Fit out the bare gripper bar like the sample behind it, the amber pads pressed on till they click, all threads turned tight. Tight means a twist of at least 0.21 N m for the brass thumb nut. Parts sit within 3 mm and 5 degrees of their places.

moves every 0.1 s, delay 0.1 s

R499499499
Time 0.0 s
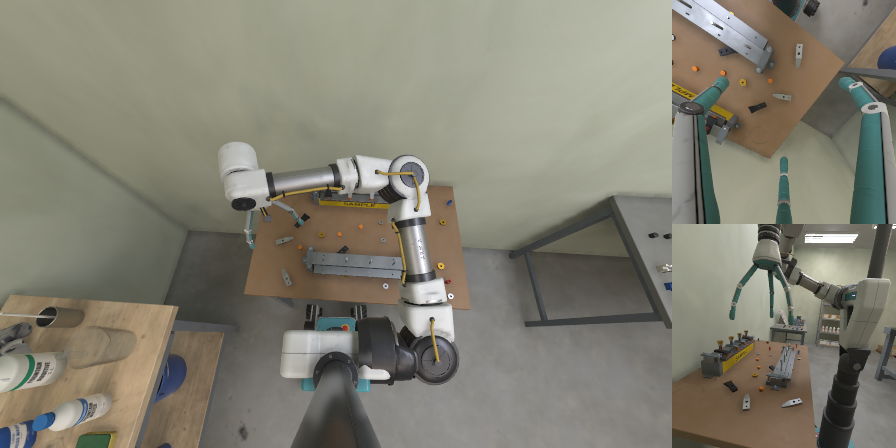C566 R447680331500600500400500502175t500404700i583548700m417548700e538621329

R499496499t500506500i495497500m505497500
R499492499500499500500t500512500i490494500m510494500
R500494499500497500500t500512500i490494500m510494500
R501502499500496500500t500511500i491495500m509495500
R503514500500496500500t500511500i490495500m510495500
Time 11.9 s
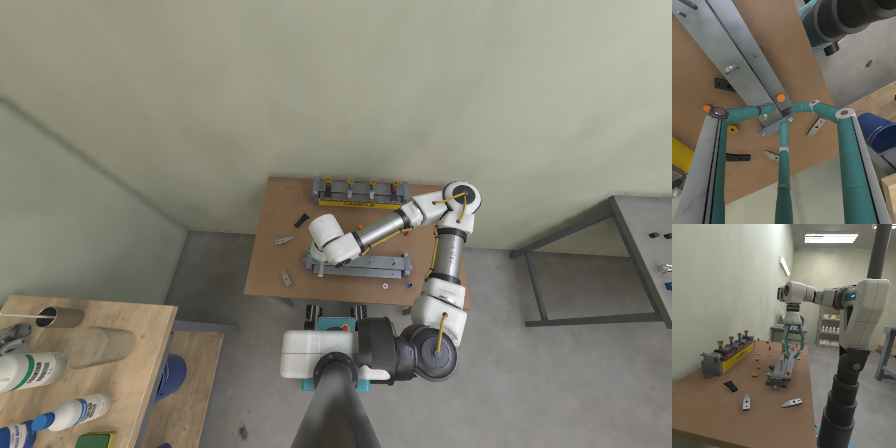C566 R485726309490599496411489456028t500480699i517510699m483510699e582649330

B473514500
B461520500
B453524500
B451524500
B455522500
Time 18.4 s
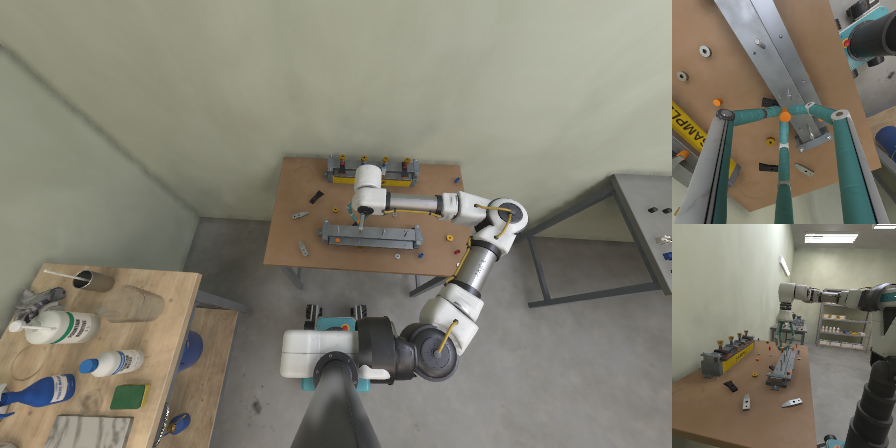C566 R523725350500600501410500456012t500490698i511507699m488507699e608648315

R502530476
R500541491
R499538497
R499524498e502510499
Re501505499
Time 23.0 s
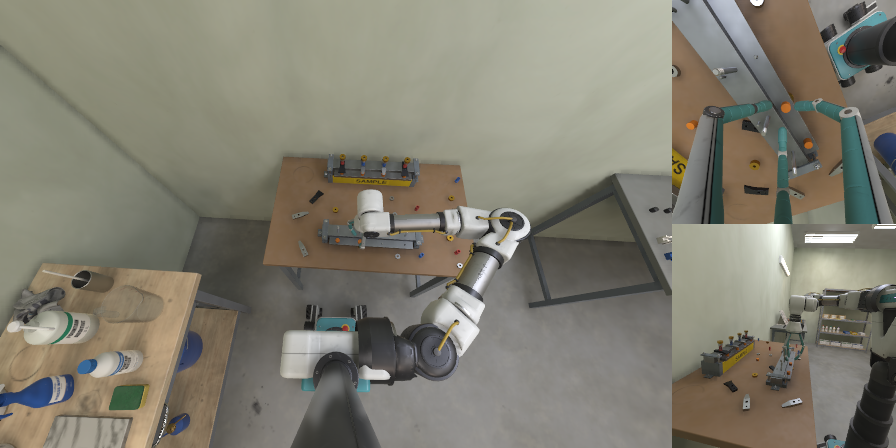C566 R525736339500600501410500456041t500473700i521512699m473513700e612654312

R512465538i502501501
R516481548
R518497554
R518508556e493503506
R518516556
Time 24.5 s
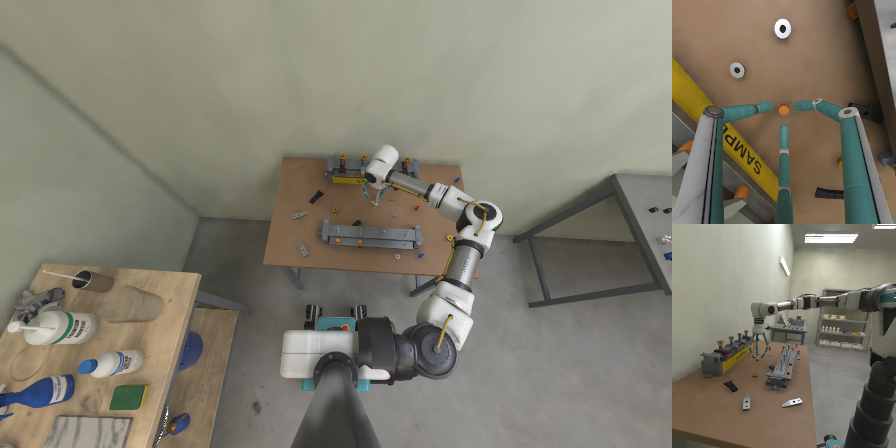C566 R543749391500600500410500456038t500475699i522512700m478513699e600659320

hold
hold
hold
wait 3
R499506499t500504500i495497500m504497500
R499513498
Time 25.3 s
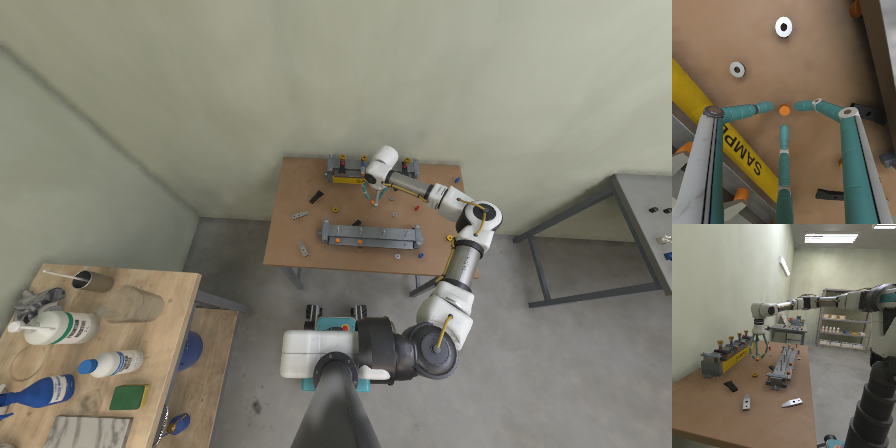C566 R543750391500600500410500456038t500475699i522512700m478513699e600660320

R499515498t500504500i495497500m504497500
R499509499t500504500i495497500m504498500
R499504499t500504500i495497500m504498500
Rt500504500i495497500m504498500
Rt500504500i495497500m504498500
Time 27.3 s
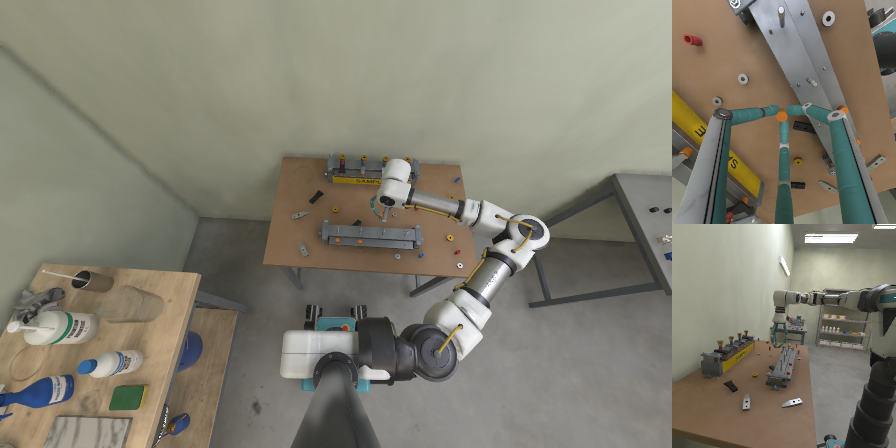C566 R546729359500600501410500456012t500486698i508504699m488507699e618650305

R505479440
R505487444m517488492e522494470
R503507460
R501529478
R499539493
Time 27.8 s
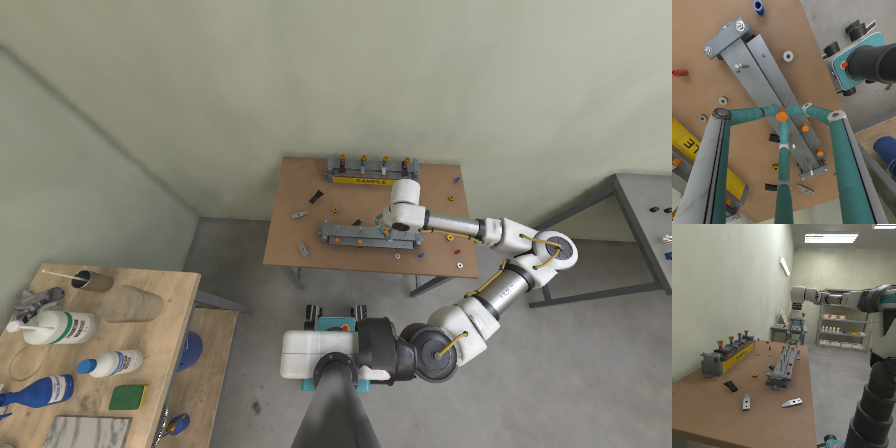C566 R548725338500600501410500456012t500486698i508504699m488507699e628648294

R499536498
R499523499
hold
hold
hold
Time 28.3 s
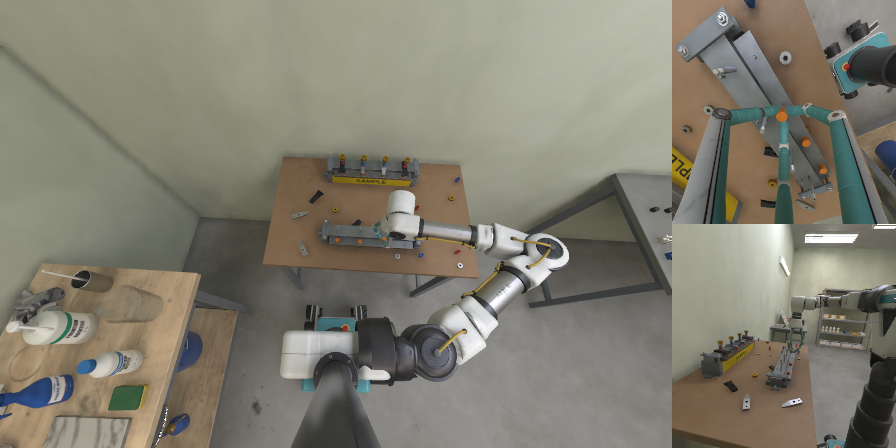C566 R548736337500600500410500456012t500486698i508504699m488507699e628654293

hold
R499502497503500501500
R498505495505500503500m516488493
R498508495505500503500
R499509496
R499512498
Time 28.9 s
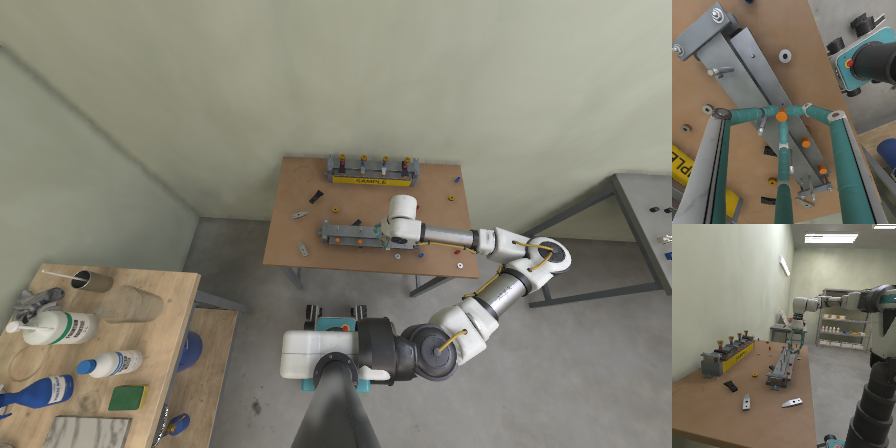C566 R548738336498600504410500456012t500486698i508504699m488506699e630655290

R499515499
R498514500
R499511499
R499508500
R499507499
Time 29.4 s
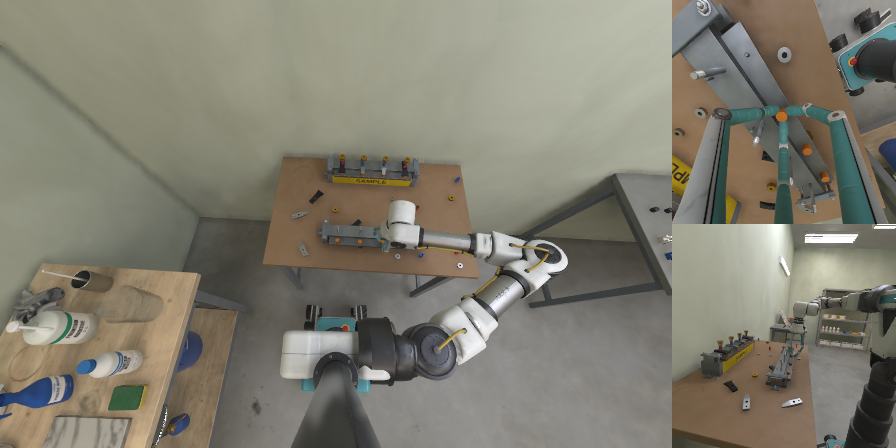C566 R548744336497600505410500456012t500486698i508504699m488506699e630658290

R499505499
R498503499t500512496i486492494m517488492
R498501499
hold
hold
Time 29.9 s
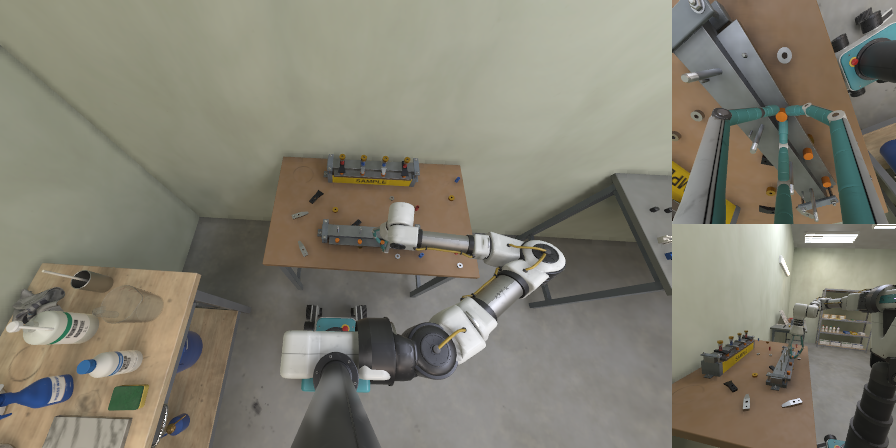C566 R548746336497600505410500456012t500486698i508504699m488506699e629659290

Rt500506499i493496498m509494497
Rt500501500i499500500m500500501
Rt500499500i501501500m499500500
Rt500499500i501501500m499501500
Rt500498499i501501499m498501499
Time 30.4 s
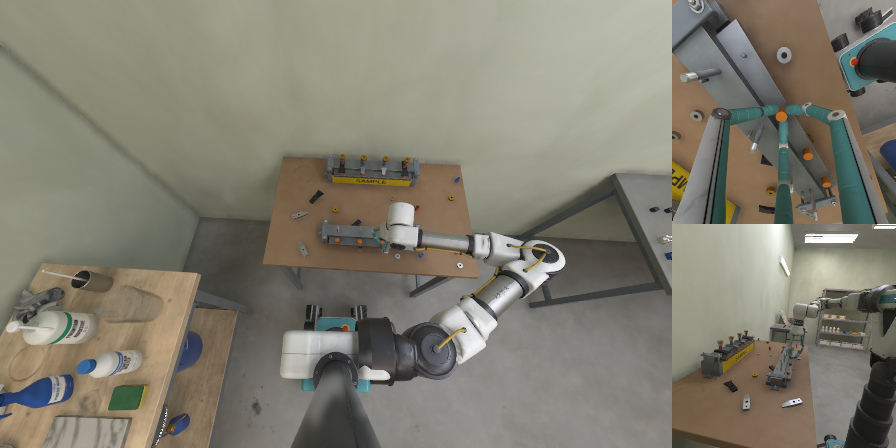C566 R548746336497600505410500456015t500484699i510504699m487507700e629659290

Rt500498500i502501500m498501500
Rt500497500i502502500m497501500
Rt500498500i503502500m498501500
Rt500499500i506504500m498502500
hold
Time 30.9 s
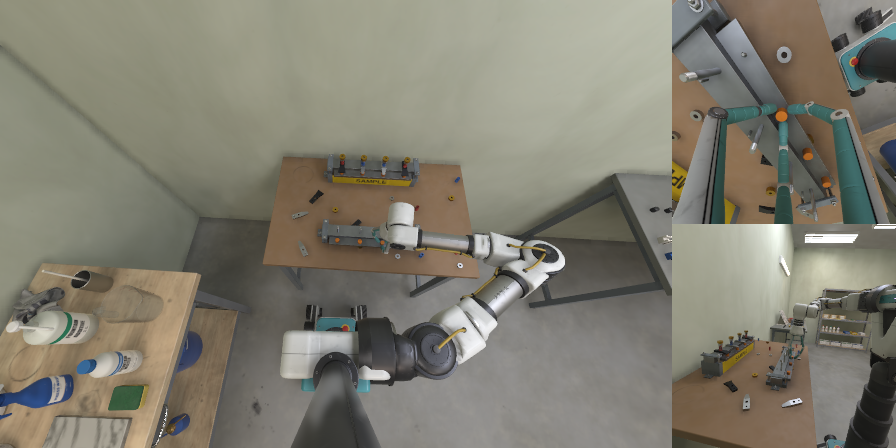C566 R548746336497600505410500456022t500480699i512506699m484508699e629659290

R499498499t500500501
Ri501501501
R499497499
R499496499i500501500
R499491501499500499500
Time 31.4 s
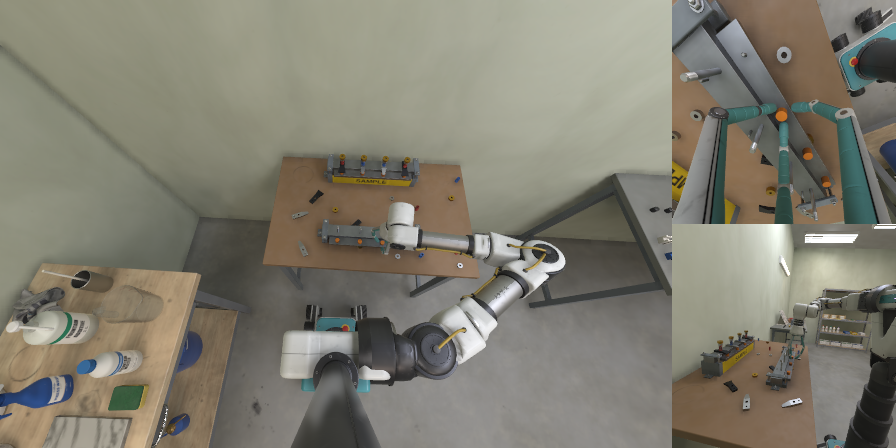C566 R548746336497600505410500456027t500480699i518510700m483510699e630659290

R499484503496500497500e494488509
R499482503495500497500
R498487502
hold
hold
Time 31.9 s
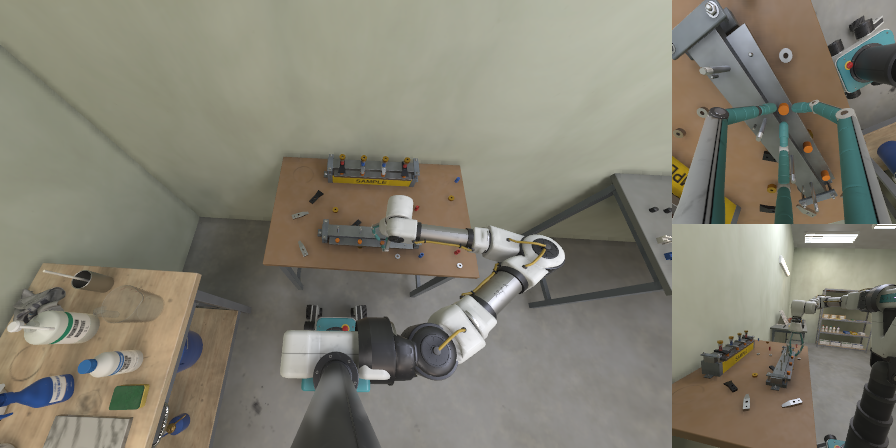C566 R548742337499600501410500456027t500480699i517510699m483510699e628656293

hold
hold
Rt500505500i496498500m504498500
hold
Rt500505500i496498500m504498500
Rt500505500i496498500m504498500
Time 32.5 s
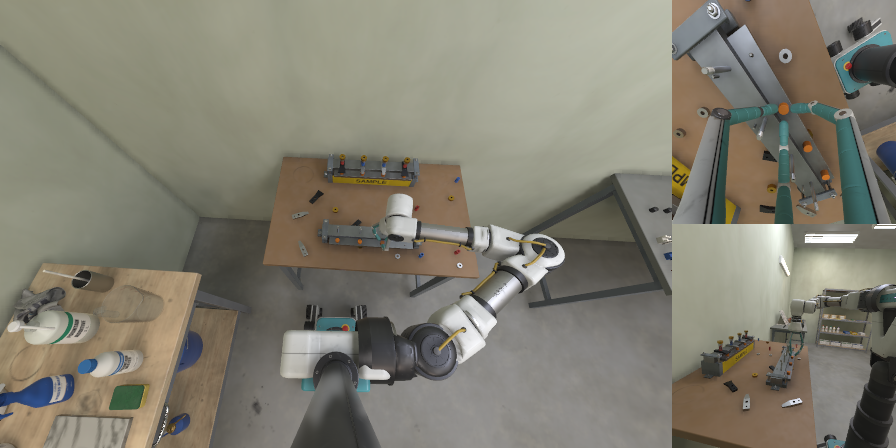C566 R548741337500600500410500456021t500484699i515509699m485508699e628656294

Rt500505500i496498500m504498500
Rt500505500i497498500m504498500
Rt500505500i497498500m504498500
Rt500505500i497498500m504498500
Rt500505500i497498500m504498500
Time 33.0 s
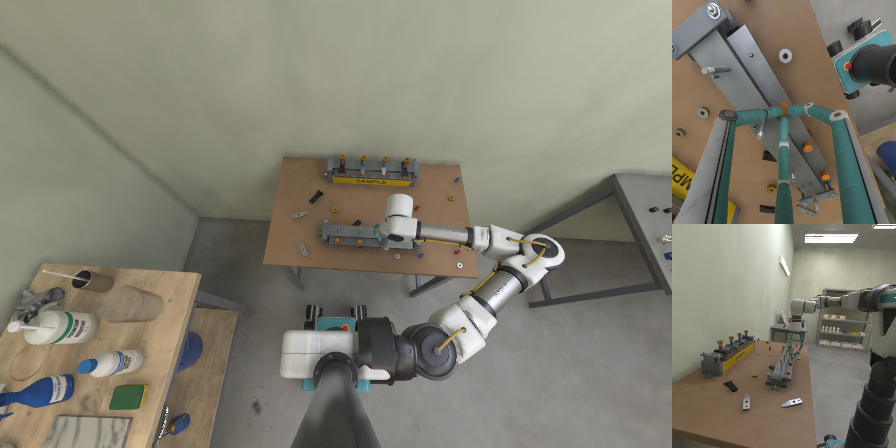C566 R548741337500600500410500456007t500492699i510506699m491505699e628656294

Rt500504500i496498500m504498500
R499500499i496498500m504497500
R499502499i496497500m504497500
R499505499t500503499i498498499m502498499
R499506499t500507498i494496498m507496497
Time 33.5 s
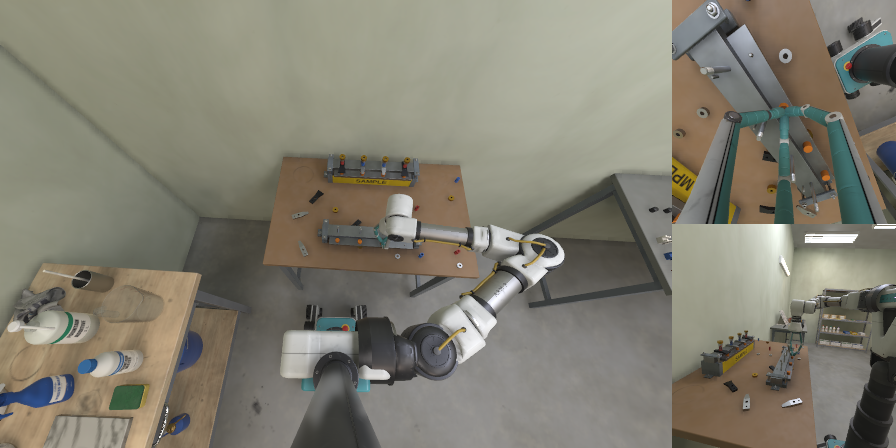C566 R548742337500600500410500456000t500495700i506504700m494504701e628656294

R499507499i494496497
R499508499500500499500m507495497
R499512498t500509496i490494495m511492495
R499516498t500512495i486491493m515490493
R499517498
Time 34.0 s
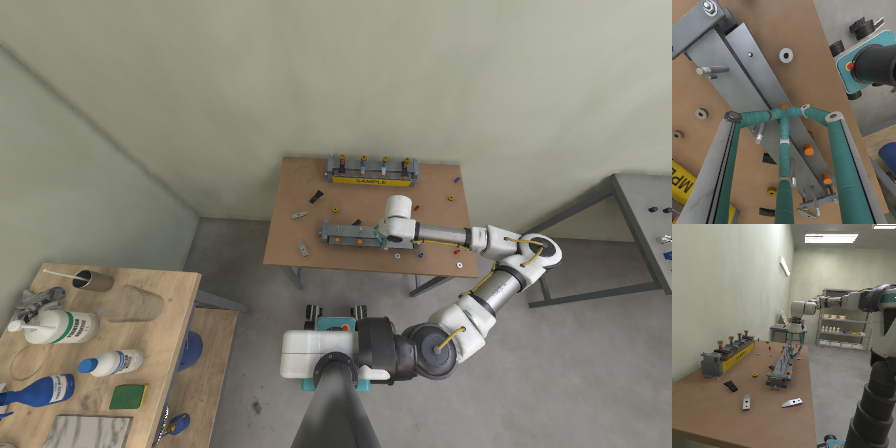C566 R548744338500600501410501456000t500497699i505504699m496504699e627657295

R500517498
hold
hold
R500502498
R497490497
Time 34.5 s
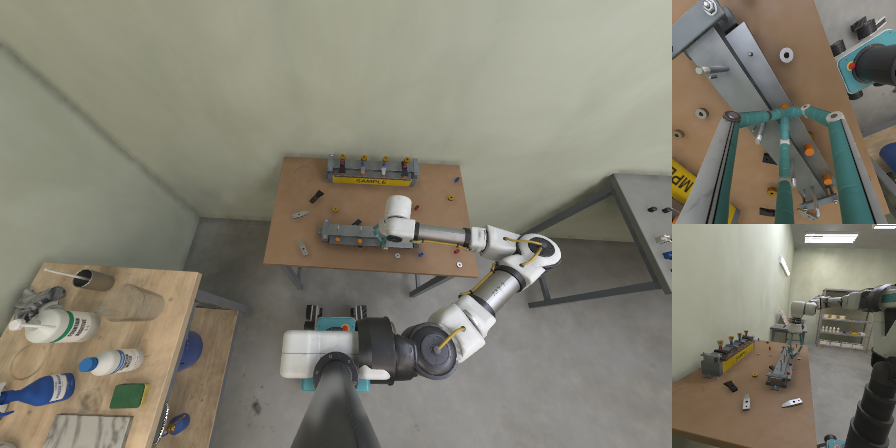C565 R548744339500600502410501456000t500497698i505504698m496504698e628658296

R484485494
R468483491e486492519
R456488492e479494528
R452495497e471497534
R452501506
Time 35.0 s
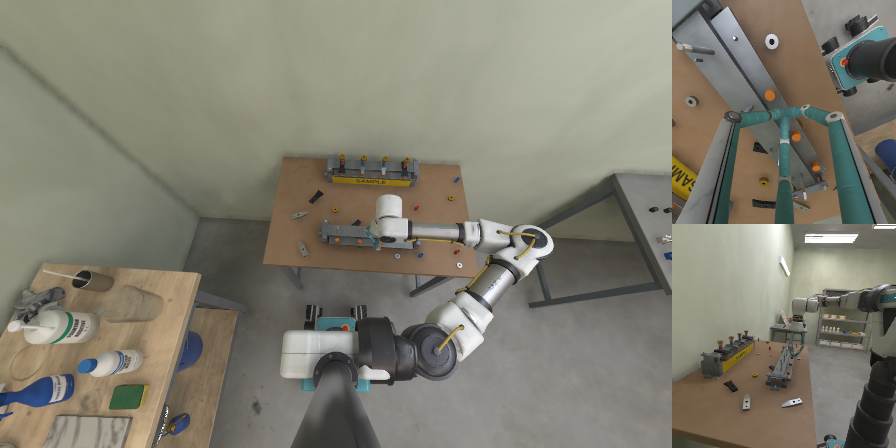C566 R538740336500600500410500456000t500497699i505504699m496504699e623656300

R455505511
R468507509
R483508505
R494507501t500505499i495497499m505496498
R499507499t500504499
